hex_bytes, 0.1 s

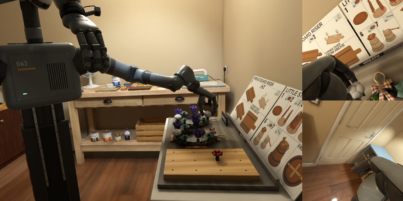R -156 20 592, 0 100 0, 57 0 -82, 96, tips 17 -13 122, 29 106 123, 6 107 125, -18 107 121. L 256 306 1040, 1 100 1, -99 1 -13, 30, tips 16 -23 124, 26 -69 125, 6 -70 125, -13 -41 65. Base. Camera 449, -1 21 98, 100 7 0

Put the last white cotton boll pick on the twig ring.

8008008008008008000008008008008008008008008008008008008007C87F1816800800800B64800800800800800800800800800800800800800800800
